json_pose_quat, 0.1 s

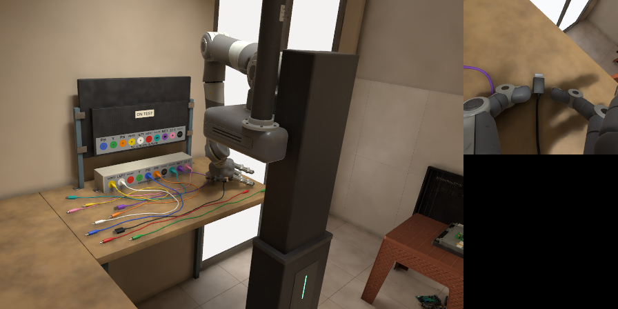R 504 -263 13, 39 -55 -74, -71 -69 15, 30, tips 0 -28 158, 30 125 157, 0 25 160, -30 125 157. Base. Camera -623 775 675, 69 -65 -33, -66 -74 8
{"arm": {"position": [0.504, -0.263, 0.013], "rotation": [0.202, 0.869, -0.336, 0.302], "gripper": 0.030, "thumb": [0.000, -0.028, 0.158], "index": [0.030, 0.125, 0.157], "middle": [0.000, 0.025, 0.160], "ring": [-0.030, 0.125, 0.157]}, "base": [0.000, 0.000, 0.000]}

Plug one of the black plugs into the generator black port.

{"arm": {"position": [0.505, -0.262, 0.010], "rotation": [0.204, 0.865, -0.345, 0.304], "gripper": 0.025, "thumb": [0.000, -0.024, 0.158], "index": [0.030, 0.124, 0.157], "middle": [0.000, 0.020, 0.160], "ring": [-0.030, 0.125, 0.156]}}
